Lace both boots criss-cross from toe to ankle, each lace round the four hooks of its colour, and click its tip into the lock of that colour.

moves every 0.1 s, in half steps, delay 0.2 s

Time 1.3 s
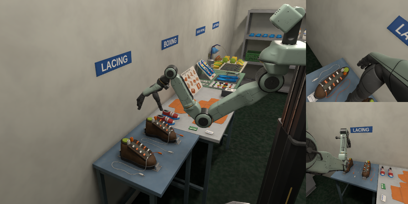C525 R492656547500600500402500519115t519487648i527625649m505626650r484626645e572668533

hold
Rm500498500
Ri497500500m500477498r500488501
Ri495500500m501448482r500451492
Ri493500499m502435455r502430465
Rm502452449r503439437
Rm502479463r504471444
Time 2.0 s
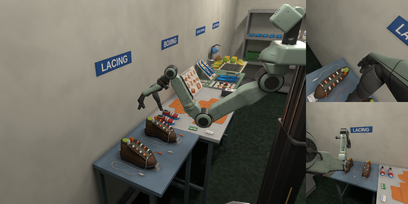C525 R492656547500600500402500519092t519487648i522624649m506574631r483578636e572668533

Rm501495485
Rm501498492r500500491
Rm500500494
B504500503
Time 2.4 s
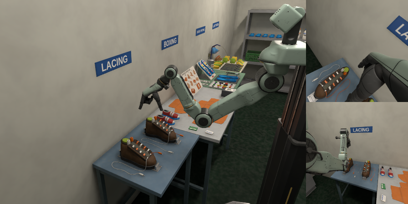C525 R492656547500600500402500519080t520487647i520621650m508552594r487549581e572668533

B514500509
B528500518
B540501526
R488508498 B547501532
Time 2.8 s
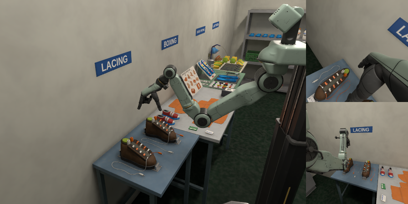C525 R486656544500600499401500516081t520487647i520621650m508553589r487548580e566668532

R493504496 B550502533
B548501531
B542501526
B532501521
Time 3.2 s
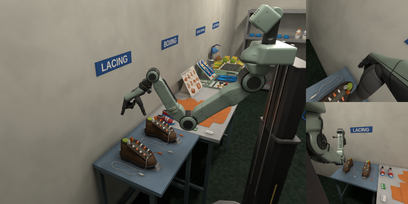C525 R460657528501600500400501506081t520487647i520621650m508553589r487548580e543668525

B520501514
R506498502
hold
hold
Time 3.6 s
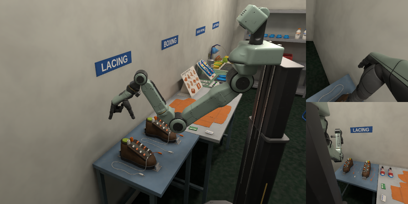C525 R450657521501600500400501502081t520487647i520621650m508553589r487548580e533668521

hold
hold
hold
hold
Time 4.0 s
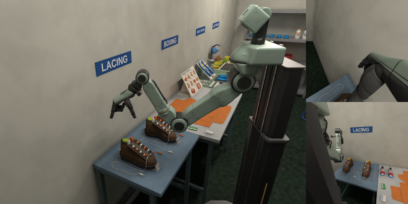C525 R451657521500600500400500502081t520487647i520621650m508553589r487548580e533668521

hold
hold
hold
R498504499
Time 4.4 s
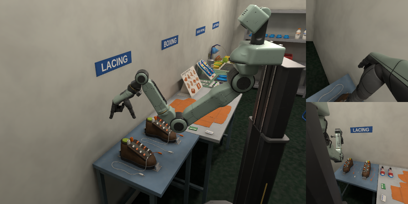C525 R452656521500600500400500502081t520487647i520621650m508553589r487548580e533668521

R500514500e500514500
R500528500e500530500
R500542500e500540500
R500548500e503544500
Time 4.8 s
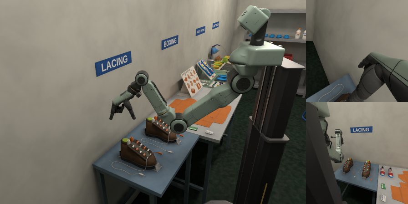C525 R451660521500600500400500502081t520487647i520621650m508553589r487548580e533671521

R500546500e503544500
R500534500e497538500
R500518500e494524501
hold
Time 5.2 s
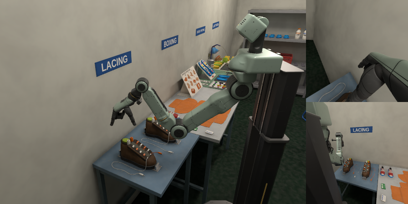C525 R451670521500600500400500502081t520487647i520621650m508553589r487548580e534681521

hold
hold
hold
R505500504500498503500i500501500
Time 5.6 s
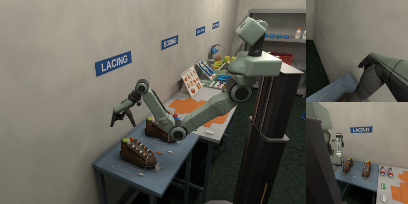C525 R451670521500600500400500502081t520487647i520621650m508553589r487548580e533681521

R524494525503492513500t500503501i500497500
R546490545504484524500t500507501i500494500
R567488557506480528500t500510501i500491500
R583490560508478525500t500511500i500490500
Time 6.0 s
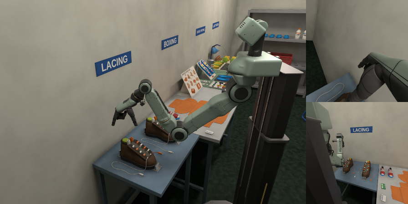C525 R456669526491600501401491495076t520490648i520617650m508553589r487548580e538686525

R588498559512478520500t500510500i500490500
R587508558514480514500t500511500i500489498
R584522556515480510500t500510500i500489492
R581536556516478505500t500510496i501489487
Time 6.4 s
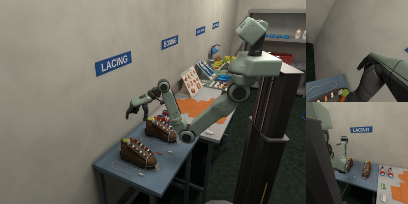C525 R474668539473596507406475478056t520503649i520604650m508553589r487548580e554697534

R573554552515478497500t501511488i502491483
R564566548514480493500t501510484i502491488
R555578543512480489500t501508484i501491494
R548584536509478486500t501508490i501490498
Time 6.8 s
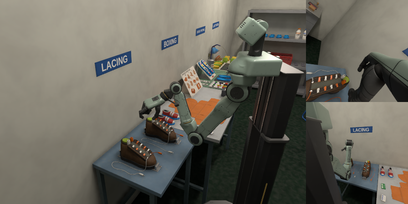C525 R491679551470594514411477460034t521518638i522589632m508553589r487548580e570705538

R542590531507478485500t501509496i501490500
R536594529504478485500t501510499i501495500
R531596525503478484500i500496500
R526598522501476486500t500505500i500498500
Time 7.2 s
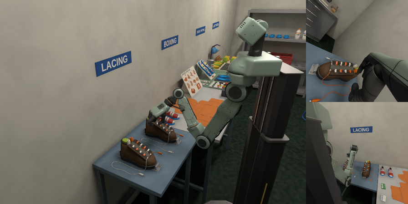C525 R501699558477596514418488445018t522528629i523578631m508553589r487548580e582710536

R520600516501474486500t500501500
R517600514500474487500t500502500
R512602510499474489500t500503500
R506602508500472490500t500501499i500497499r500500499
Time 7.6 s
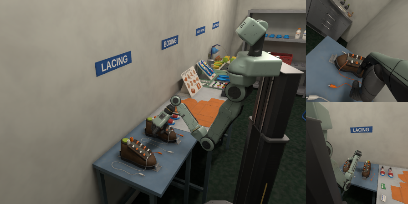C525 R506722562485598510429496429013t522533629i523577631m508553589r487548580e587712534

R503596503499472492500t500506497i501493497m500500497r500500497
R500584497499474494500t500501500i500500499m500500501r500500499
R497556497501484496500i500502501m500500501r500500501
R498526499501492498500t500499501
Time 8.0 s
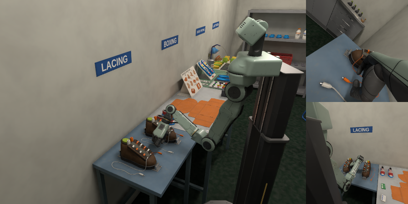C525 R507743562489599506446499416006t522538627i524573629m508553588r487548578e587712533

hold
R501500498500500500500
hold
hold
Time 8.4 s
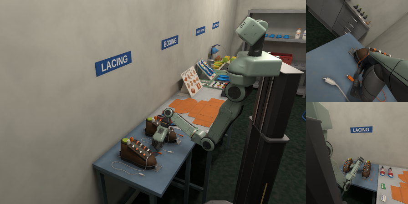C525 R507746562490599506449500414009t522537629i524576631m508553589r487548580e587712534

hold
R497522497
R494542495
R495542496
R498532499
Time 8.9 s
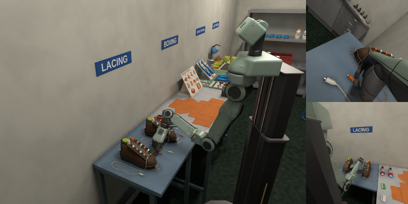C525 R506751562490599506449500414009t522537628i524576631m508553589r487548580e587712533

R501526498
R501520498
R500510500
R502506501
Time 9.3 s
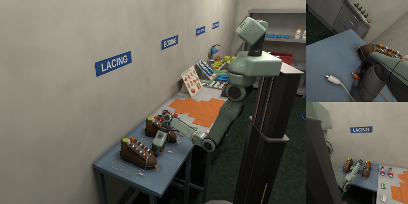C525 R506757561490599506449500414008t522537628i524576630m508553589r487548580e588712532

Rt500502500i500499501
Rt500505500i500496501
hold
Ri500496501
Rt500502500i500496501
